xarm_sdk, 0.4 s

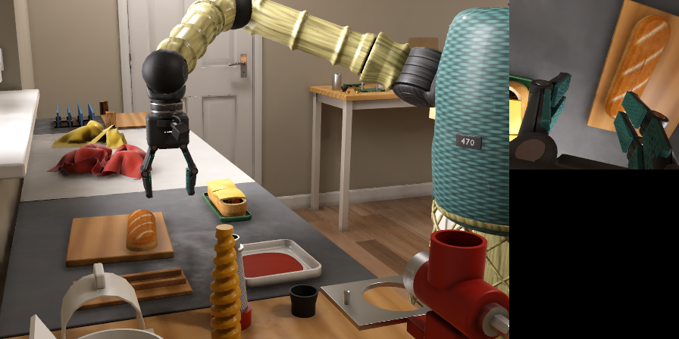R 765 -314 97, 0 -1 -100, 89 -45 0, 70. Base. Camera 1354 694 420, -61 -76 -24, -78 63 0
arm.set_servo_cartesian([765.0, -314.2, 96.8, -179.9, 0.4, 63.5])
arm.set_gripper_position(532)
base.move(0.0, 0.0, 0.0)

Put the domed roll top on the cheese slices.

arm.set_servo_cartesian([835.3, -306.2, 81.7, -180.4, 0.2, 61.5])
base.move(0.2, 0.0, 0.0)
